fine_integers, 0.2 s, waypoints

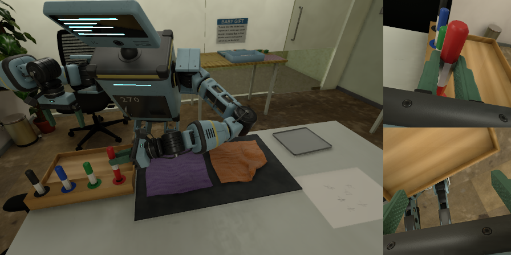R 381 -205 960, 0 -1 -100, -1 -100 1, 110. L 512 26 907, 17 -96 -23, -98 -18 0, 19. Base. Camera 976 331 1351, -83 -7 -55, -7 100 -2
38078,-20491,96015,31302,-136,53,11000,51182,2609,90661,15262,-12751,12015,1937,0,0,0

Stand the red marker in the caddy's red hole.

38074,-20501,95986,31415,0,16,11000,50930,2551,87336,15514,-12893,11859,1640,24,-49,-5
